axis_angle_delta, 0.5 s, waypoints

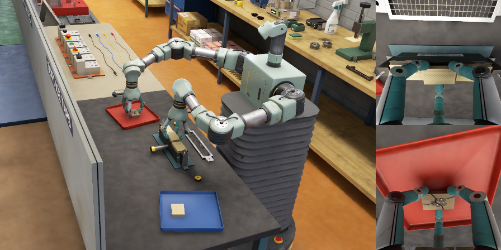R 604 -342 25, 0 0 -100, -45 -89 0, 51, tips 0 -31 146, 27 14 145, -33 20 147. L 488 3 81, 7 -2 -100, -55 83 -5, 51, tips 0 32 146, 26 -14 145, -34 -18 147. Base. Camera 1085 1528 1109, -34 -79 -51, -93 35 7

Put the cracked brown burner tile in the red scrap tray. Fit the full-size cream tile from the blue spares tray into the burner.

right position: -0.1 0.0 -0.4; rotation: -0.16 -0.86 -0.48 0.1; gripper: 5.9; thumb: 0.0 -0.5 0.0; index: 0.5 0.3 0.0; middle: -0.4 0.3 0.0
left position: -0.2 0.2 -0.7; gripper: 3.6; thumb: 0.0 -0.5 -0.2; index: -0.8 0.0 -0.2; middle: 1.4 0.8 -0.4
base: 0.0 0.0 0.0
